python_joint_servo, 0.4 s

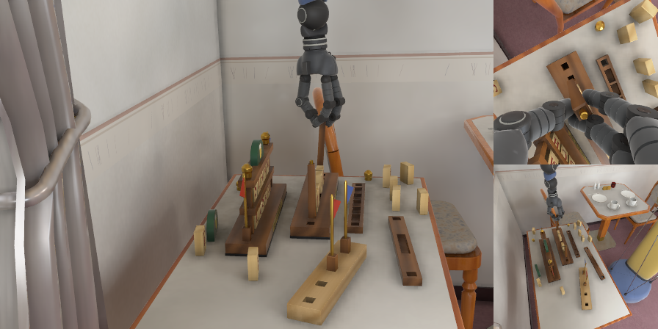R joints 99 72 -122 99 -67 2 -16, 627 -617 192, -4 4 -100, -66 75 6, 0, tips 0 -12 176, 15 17 179, -15 1 174. Torso joints 864. Base. Camera 979 854 541, -10 -95 -29, -99 12 -5
arm.servo_j([1.723, 1.262, -2.134, 1.728, -1.168, 0.032, -0.278])
arm.gripper.move(0.000)
arm.move_thumb(0.000, -0.012, 0.176)
arm.move_index(0.015, 0.017, 0.179)
arm.move_middle(-0.015, 0.001, 0.174)
torso.move(0.864)
base.move(0.000, 0.000, 0.000)

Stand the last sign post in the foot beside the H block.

arm.servo_j([1.679, 1.254, -2.136, 1.711, -1.121, 0.015, -0.286])
arm.move_thumb(0.000, 0.004, 0.168)
arm.move_index(0.015, -0.003, 0.170)
arm.move_middle(-0.015, -0.003, 0.172)
